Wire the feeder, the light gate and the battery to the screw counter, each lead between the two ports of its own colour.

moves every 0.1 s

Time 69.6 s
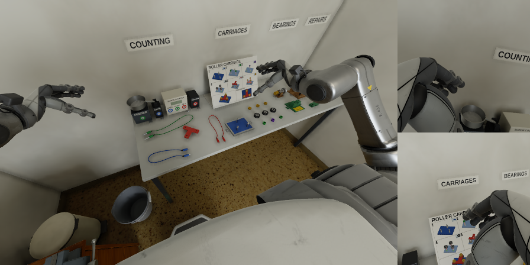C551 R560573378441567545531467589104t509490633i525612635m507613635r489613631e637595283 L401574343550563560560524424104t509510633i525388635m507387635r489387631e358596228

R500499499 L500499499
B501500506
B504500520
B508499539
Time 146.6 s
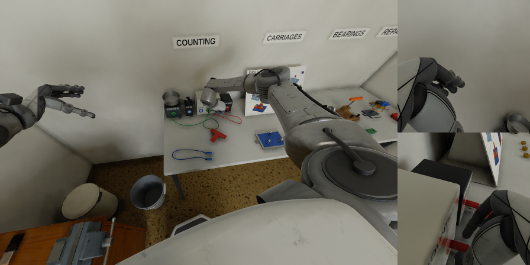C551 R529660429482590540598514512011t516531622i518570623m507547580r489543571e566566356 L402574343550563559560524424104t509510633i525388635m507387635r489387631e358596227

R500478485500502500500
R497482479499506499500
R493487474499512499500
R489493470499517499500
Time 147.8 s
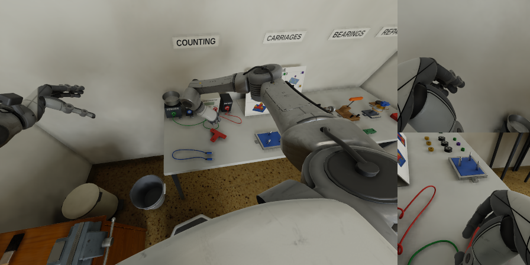C551 R520649394513591539586509450011t516531622i518570623m507547580r489543571e557565357 L402574343550563560560524424104t509510633i525388635m507387635r489387631e358596227

R488501467498520498500e481504500
R488502467499520499500e480499501
R488503468499520499500e480498501
R489503469498519499500e483501500
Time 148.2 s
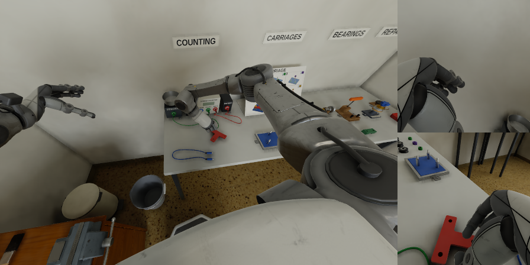C551 R515650381526591532569506428011t516531622i518570623m507547580r489543571e551565357 L402574343550563560560524424104t509510633i525388635m507387635r489387631e358596227

R489505468498519499500
R490506468498520499500
R490508469499520499500
R489508469499520499500
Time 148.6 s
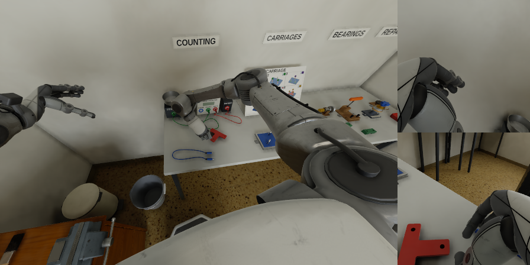C551 R511653368535591522547503412011t516531622i518570623m507547580r489543571e549569356 L402574343550563560560524424104t509510633i525388635m507387635r489387631e358596227

R489508469499519499500
R490508470498519499500
R492507472498518499500
R493506475499516499500
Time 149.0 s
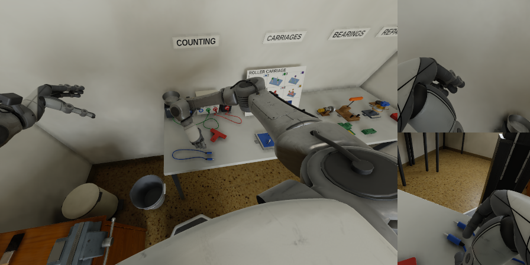C551 R507656355542590510521501402011t516531622i518570623m507547580r489543571e549576355 L402574343550563560560524424104t509510633i525388635m507387635r489387631e358596227

R494505480499513499500
R496504485499509500500
R498503489499506500500
R499501493500504500500
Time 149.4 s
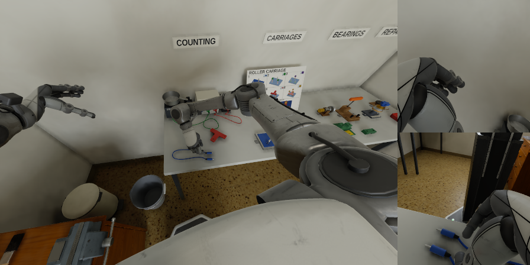C551 R504658348544590503507500400011t516531622i518570623m507547580r489543571e551579353 L402574343550563560560524424104t509510633i525388635m507387635r489387631e358596227

hold
hold
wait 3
R502499500
hold
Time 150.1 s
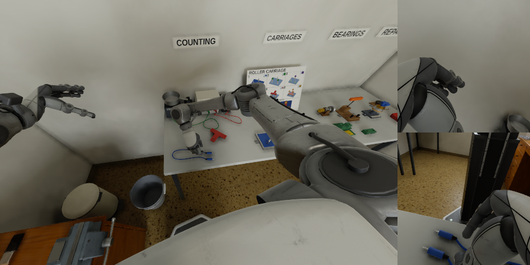C551 R504658348544590502505500400011t516531622i518570623m507547580r489543571e551580353 L402574343550563560560524424104t509510633i525388635m507387635r489387631e358596227

hold
hold
R506503500
R512508500500501500500
R518512501500502500500
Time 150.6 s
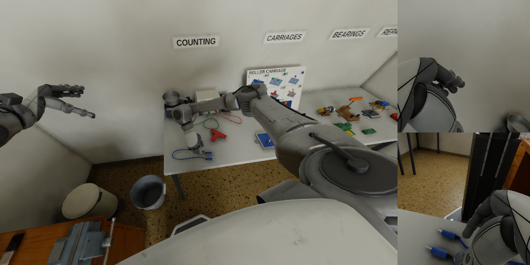C551 R506660348544590502505500400011t516531622i518570623m507547580r489543571e553580353 L402574343550563560560524424104t509510633i525388635m507387635r489387631e358596227

R521515501500502501500
R519515501500502501500
R514514500
R509513500
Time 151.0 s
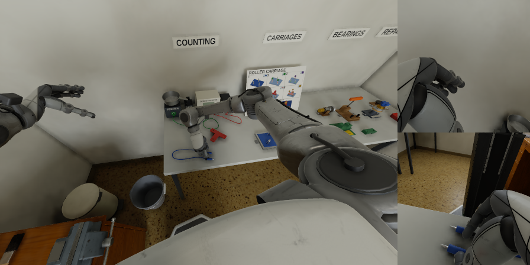C551 R513666348544590501502500400011t516531622i518570623m507547580r489543571e558583352 L402574343550563560560524424104t509510633i525388635m507387635r489387631e358596227

R505512499t500501500i500499500
R503511499t500504500i500496500
R503509499
R502506499t501504500i500497501
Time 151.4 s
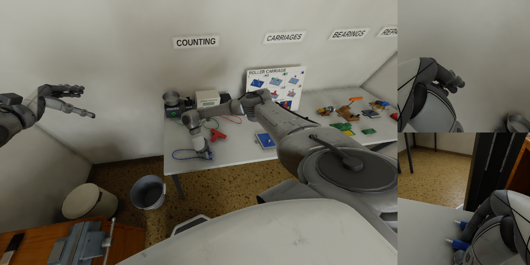C551 R515670349544590500502499400006t517534622i519565622m507547580r489543571e558585351 L402574343550563560560524424104t509510633i525388635m507387635r489387631e358596227

R502505499t501505500i500498501
Ri500497502
Ri500497501
Rt500503501i500497501
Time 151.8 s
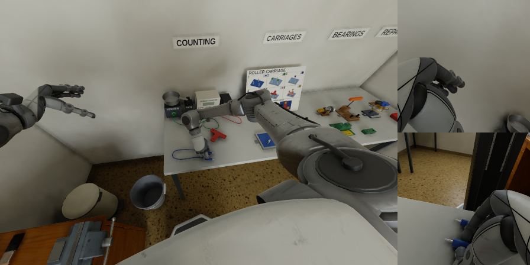C551 R515670349544590501502500400001t518538622i519563623m507547580r489543571e557585352 L402574343550563560560524424104t509510633i525388635m507387635r489387631e358596228

Rt500501500i500499500
Rt500506498i501494497m500500497r500500498
Rt501511496i502489495r500500497
Rt501512496i502489495m500500496r500500497
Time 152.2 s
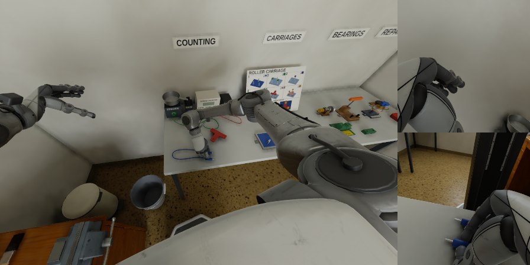C551 R515671349544590501502500400000t518539621i519562622m507547579r489543570e557585352 L401574343550563560560524424104t509510633i525388635m507387635r489387631e358596228

Rt501511497m500500497r500500497
R502501499t501511497m500500497r500500497
R502494499t501511497m500500497r500500497
R502487500t501511497m500500497r500501497
